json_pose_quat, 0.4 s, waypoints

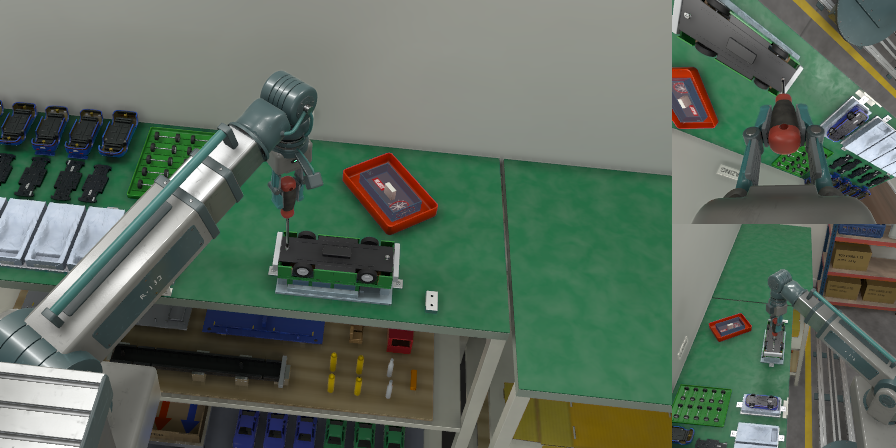R 489 -297 232, 0 0 -100, -60 80 0, 28. Base. Camera -562 -425 1337, 67 2 -74, 9 -99 5
{"arm": {"position": [0.489, -0.297, 0.232], "rotation": [0.000, 0.318, -0.948, 0.001], "gripper": 0.028}, "base": [0.000, 0.000, 0.000]}

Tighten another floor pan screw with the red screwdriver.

{"arm": {"position": [0.492, -0.294, 0.231], "rotation": [0.001, -0.226, -0.974, 0.002], "gripper": 0.023}}
